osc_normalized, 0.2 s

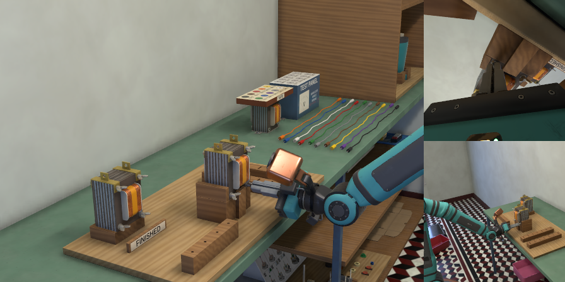R 728 107 87, 99 15 0, -11 74 -66, 2. Base. Camera -61 1214 653, 61 -73 -31, -77 -64 -3

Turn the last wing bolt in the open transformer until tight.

[0.007, -0.004, -0.001, 0.625, 0.097, 0.007, 1.00, 0.000, 0.000, 0.000]
